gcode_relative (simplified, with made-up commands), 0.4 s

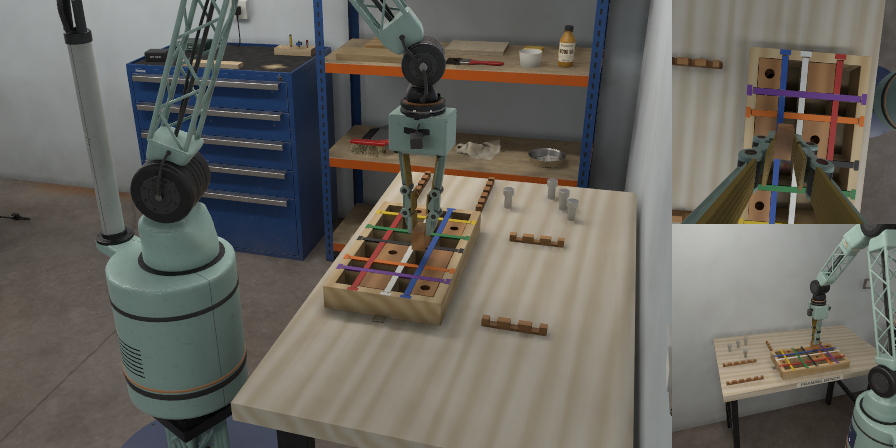R 345 -445 979, -2 -2 -100, -37 93 -1, 25. Base. Camera -787 -1360 1682, 62 65 -44, 71 -71 -4

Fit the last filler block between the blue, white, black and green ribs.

G91 G1 X59.1 Y36.4 Z-12.6 A-0.4 B0.1 C2.5 S0.9
